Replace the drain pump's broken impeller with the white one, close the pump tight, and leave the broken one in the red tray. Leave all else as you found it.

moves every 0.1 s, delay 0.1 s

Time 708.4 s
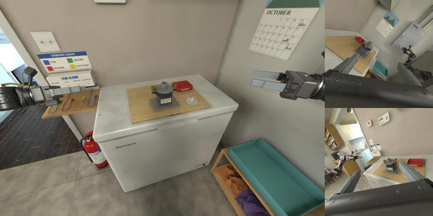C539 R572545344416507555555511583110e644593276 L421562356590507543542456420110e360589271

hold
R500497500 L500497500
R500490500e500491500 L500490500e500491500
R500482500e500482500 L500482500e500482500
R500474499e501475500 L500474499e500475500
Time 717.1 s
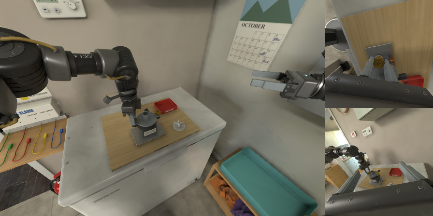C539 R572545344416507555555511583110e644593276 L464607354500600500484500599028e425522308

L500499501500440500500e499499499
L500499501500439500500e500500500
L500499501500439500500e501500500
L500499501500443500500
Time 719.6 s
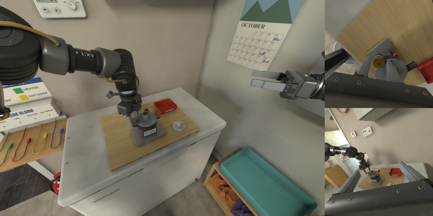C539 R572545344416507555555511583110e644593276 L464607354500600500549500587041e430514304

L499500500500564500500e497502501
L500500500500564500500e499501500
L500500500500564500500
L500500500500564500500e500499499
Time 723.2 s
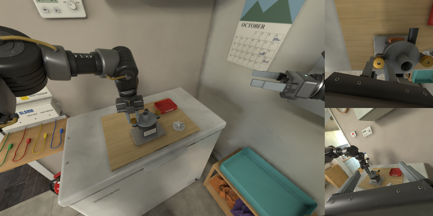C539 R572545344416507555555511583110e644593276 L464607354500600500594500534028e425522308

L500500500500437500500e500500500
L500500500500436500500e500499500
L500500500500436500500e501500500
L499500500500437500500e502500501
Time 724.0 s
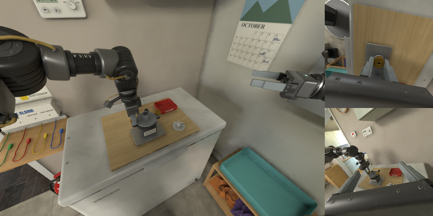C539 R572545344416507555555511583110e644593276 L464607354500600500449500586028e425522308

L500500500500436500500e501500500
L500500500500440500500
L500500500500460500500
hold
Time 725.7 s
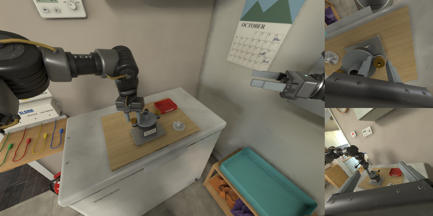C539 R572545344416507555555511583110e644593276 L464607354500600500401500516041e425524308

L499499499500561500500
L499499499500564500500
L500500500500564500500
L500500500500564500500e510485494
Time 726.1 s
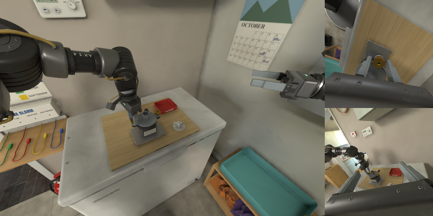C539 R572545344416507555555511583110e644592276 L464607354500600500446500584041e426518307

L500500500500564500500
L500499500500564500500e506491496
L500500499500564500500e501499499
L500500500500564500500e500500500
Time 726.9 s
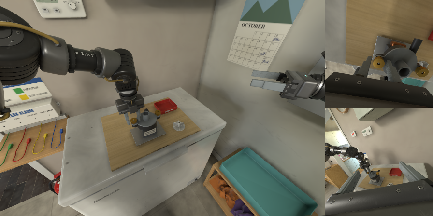C539 R572545344416507555555511583110e644593276 L464607354500600500592500539041e430514305

L500500500500564500500e499499499
L500500500500564500500e500499499
L500500500500564500500e499499499
L499500500500564500500e498501500
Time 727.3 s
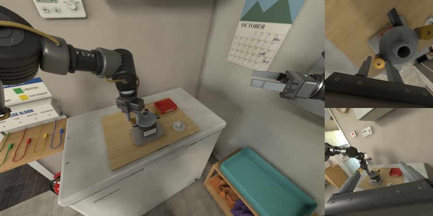C539 R572545344416507555555511583110e644593276 L464607354500600500589500455041e430514304

L499500500500564500500
L500500500500564500500e499499499
L500499500500563500500e499500500
L500500500500563499500e498502501
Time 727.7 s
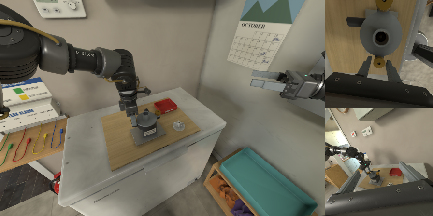C539 R572545344416507555555511583110e644593276 L464607354500600500522500402041e430513304

L500500500500564500500e499501500
L500500499500564500500
L500500500500564500500
L499500500500551500460
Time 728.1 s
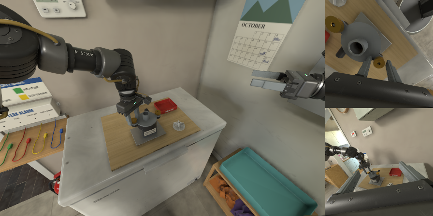C539 R572545344416507555555511583110e644592276 L464607354500600500439500421041e430513304

L500499499500527500500
hold
hold
hold
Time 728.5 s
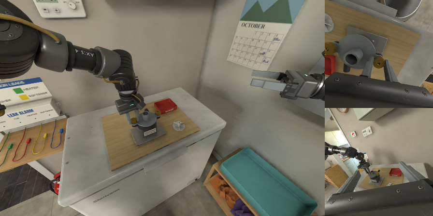C539 R572545344416507555555511583110e644592276 L464607354500600500416500446029e432510303

L499500501500500500500
L499500501500487500500
L499500501500464500500
L499500501500445500500
L499500501500437500500
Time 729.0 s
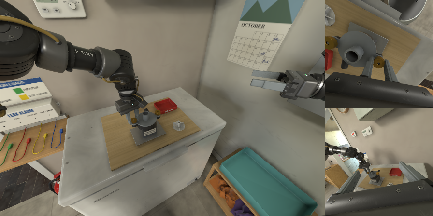C539 R572545344416507555555511583110e644593276 L464607354500600500428500430029e431512303

L499500500500436500500
L499500500500435500500
L499500500500435500500
L499500500500436500500
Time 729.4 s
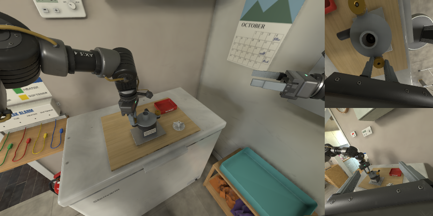C539 R572545344416507555555511583110e644592276 L464607354500600500506500400029e427517306

L499500500500436500500
L499500500500436500500e496508503
L499500500500437500500e499502501
L500500500500437500500e500500500
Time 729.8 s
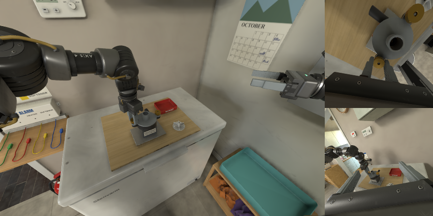C539 R572545344416507555555511583110e644592276 L464607354500600500581500441029e425522308

L500500500500436500500e498500499
L500500500500436500500e500499499
L500500500500436500500e500498499
L500500500500436500500e499500500
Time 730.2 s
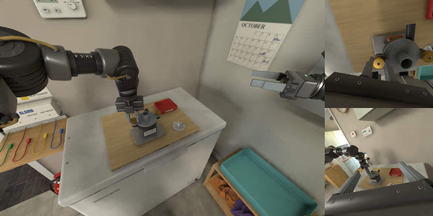C539 R572545344416507555555511583110e644593276 L464607354500600500597500523029e426522308

L500500500500436500500e499500500
L500500500500436500500e499501500
L500500500500437500500e499501500
L500500500500436500500e499500500
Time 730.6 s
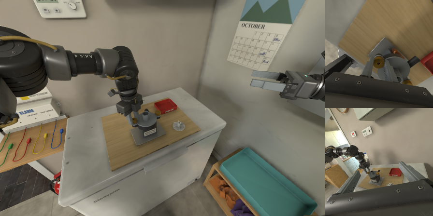C539 R572545344416507555555511583110e644593276 L464607354500600500545500590029e425522308

L500500500500435500500e500498499
L500500500500436500500e500500500
L500500500500436500500e500500500
L500500500500437500500e501499500
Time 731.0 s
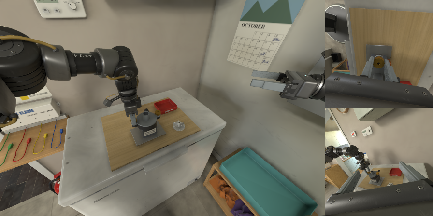C539 R572545344416507555555511583110e644593276 L464607354500600500459500591029e425522308

L500500500500437500500e500500500
L500500501500437500500e500502501
L500500501500449500500
L500500501500472500500e501500500
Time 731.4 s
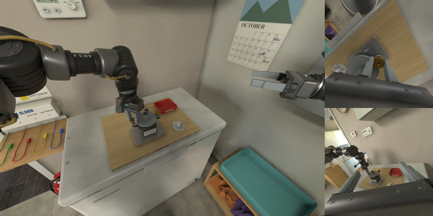C539 R572545344416507555555511583110e644593276 L464607354500600500404500528029e425522308

L500500501500491500500
hold
hold
L500500501500500500512
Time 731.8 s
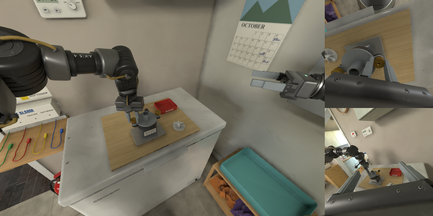C539 R572545344416507555555511583110e644593276 L464607354500600500400500503029e425522308

hold
hold
hold
L499500499500505500500
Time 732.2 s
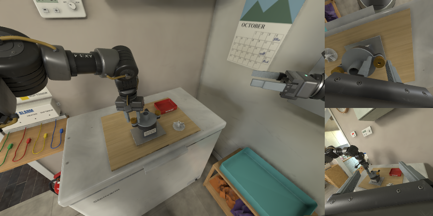C539 R572545344416507555555511583110e644593276 L464607354500600500400500503041e425522308

L499500499500525500500
L499500500500547500500
L500499500500560500500
L500499500500564500500e507485494
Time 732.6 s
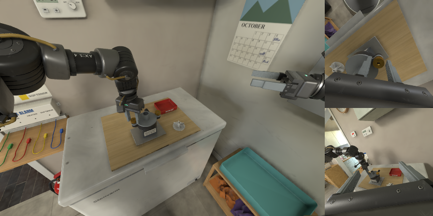C539 R572545344416507555555511583110e644593276 L464607354500600500415500553041e426519307

L501500499500564500500
L500500499500564500500
L500500500500564500500
L499499500500564500500e503494497
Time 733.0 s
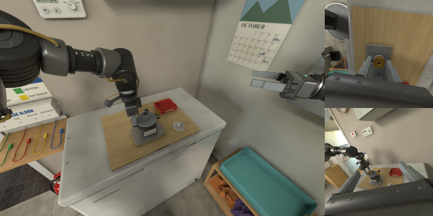C539 R572545344416507555555511583110e644593276 L464607354500600500476500597041e429516305

L500500500500564500500
L500500500500564499500e499500499
L500500500500563499500e498501500
L499500500500563500500e497502501
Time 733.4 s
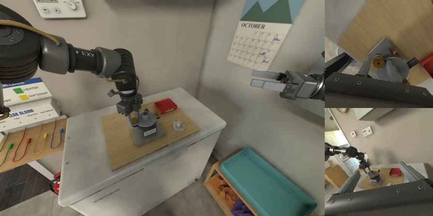C539 R572545344416507555555511583110e644593276 L464607354500600500559500581041e430513304

L500500500501564500500
L500500500500564500500e501499499
L500499499500564500500e499501500
L500500500500563500500e498503501
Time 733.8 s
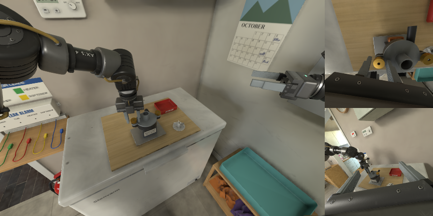C539 R572545344416507555555511583110e644593276 L464607354500600500600500507041e430513304

L499500500500564500500e499500500
L500500500500564500500e501499499
L500500500500565500500e500499499
L500500500500565500500e499501500
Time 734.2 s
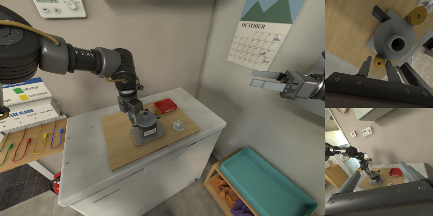C539 R572545344416507555555511583110e644593276 L464607354500600500561500421041e430513304

L500500500500564500500e499500500
L500500500500564500500e499500500
L500500500500564500500e500499500
L500500500500563500500
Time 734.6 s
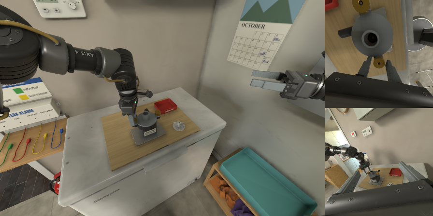C539 R572545344416507555555511583110e644593276 L464607354500600500489500401041e430513304

L500500500500564500500
L499499499500560500460
L499499499500539500500
L500500500500518500500
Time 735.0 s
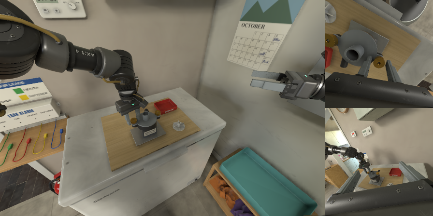C539 R572545344416507555555511583110e644593276 L464607354500600500420500440041e432511303

L500500500
hold
hold
L500500500500495500500
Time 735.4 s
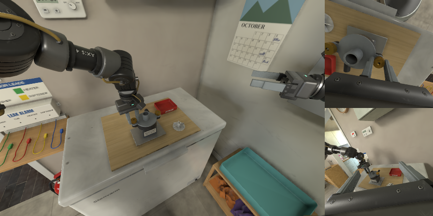C539 R572545344416507555555511583110e644593276 L464607354500600500415500447029e433510302

L500500500500475500500
L500500500500453500500
L500500500500440500500
L500500500500437500500
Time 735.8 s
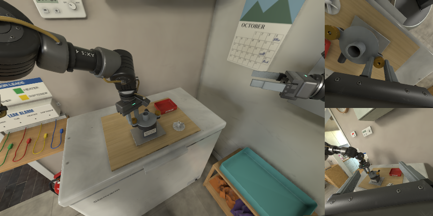C539 R572545344416507555555511583110e644593276 L464607354500600500444500417029e432511303

L500500500500436499500
L500500500500436499500
L500500500500436500500
L500500500500436500500
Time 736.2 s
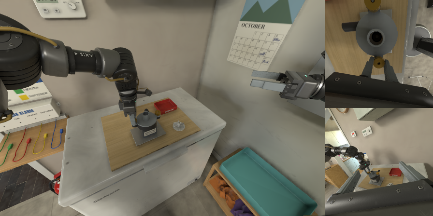C539 R572545344416507555555511583110e644593276 L464607354500600500527500404029e428517306

L500500500500435500500
L500500500500436500500e496507502
L500500500500437500500
L500500500500436500500e499501500
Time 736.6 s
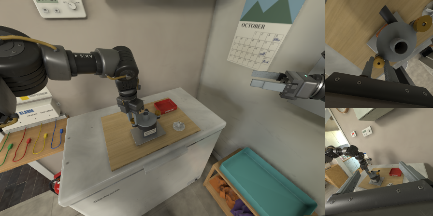C539 R572545344416507555555511583110e644593276 L464607354500600500591500459029e426522308

L500500500500435500500e500498499
L500500500500437500500e500498499
L500500500500437500500e498500499
L500500500500436500500e500499499
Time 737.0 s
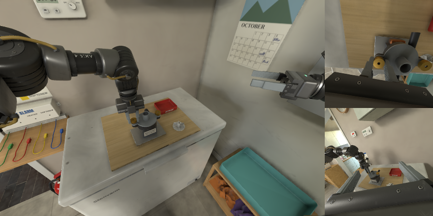C539 R572545344416507555555511583110e644593276 L464607354500600500590500544029e425522308

L500500500500436500500e500499499
L500500500500436500500e499501500
L500500500500436500500e499500500
L500500500500436500500e499501501
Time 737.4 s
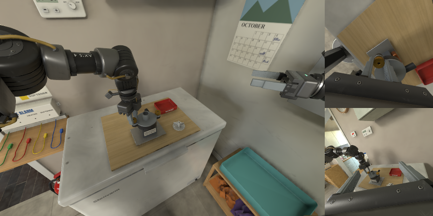C539 R572545344416507555555511583110e644592276 L464606354500600500524500597029e425521308

L500500500500436500500e499500500
L500500500500437500500e499499499
L500500500500436500500e501498499
L500500500500436500500e500501500
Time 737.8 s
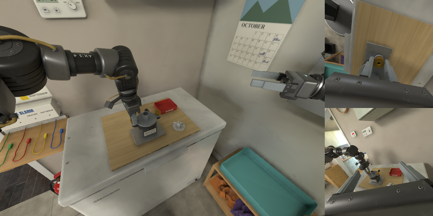C539 R572545344416507555555511583110e644593276 L464607354500600500433500574029e425521308

L500500500500435500500e500501500
L500500500500440500500
L500500500500460500500
L500500500500482500500e500501501
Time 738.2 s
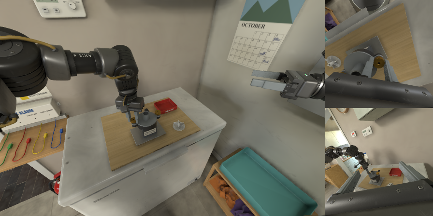C539 R572545344416507555555511583110e644592276 L464606354500600500401500512029e425522308

hold
hold
hold
L500500500500500500512
hold
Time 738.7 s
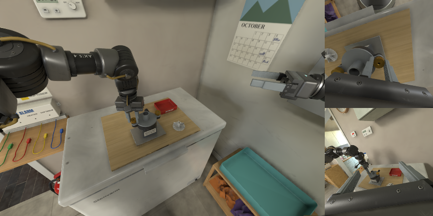C539 R572545344416507555555511583110e644593276 L464607354500600500400500503029e425522308

hold
hold
L499500500500514500500
L499500500500537500500
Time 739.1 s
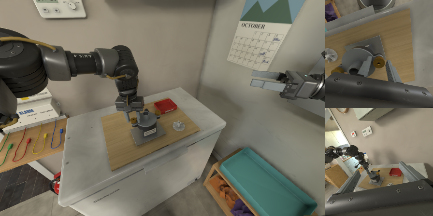C539 R572545344416507555555511583110e644593276 L464607354500600500400500503041e425523308

L500499500500555500500
L500499500500562500500e507485494
L500499500500564500500
L500500499500564500500
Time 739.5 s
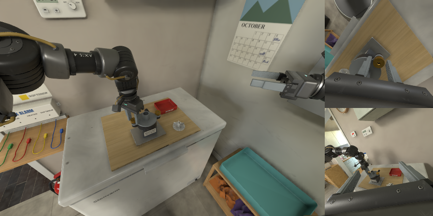C539 R572545344416507555555511583110e644593276 L464607354500600500429500570041e427517306

L500500499500563500500e509486493
L499500500500564500500e506490495
L499500500500563500500e503495498
L500500500500564500500e500500500
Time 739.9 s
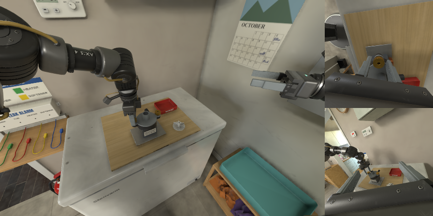C539 R572545344416507555555511583110e644593276 L464606354500600500508500600041e430513304

L500500500500564500500
L500500500500564500500e500500500
L500499500500564500500e498501500
L500500500500563500500e498501500
